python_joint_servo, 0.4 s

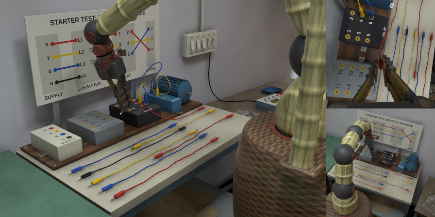R joints -12 17 67 38 -18 66 -82, 667 54 126, -7 -31 -95, -97 -21 13, 11. Torso joints 304. Base. Camera -239 847 561, 63 -69 -35, -74 -67 -1
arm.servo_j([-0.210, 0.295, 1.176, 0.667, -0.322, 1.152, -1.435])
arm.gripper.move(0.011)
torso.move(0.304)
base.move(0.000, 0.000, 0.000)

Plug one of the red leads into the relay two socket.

arm.servo_j([-0.310, 0.430, 1.157, 0.598, -0.874, 1.234, -1.234])
arm.gripper.move(0.000)
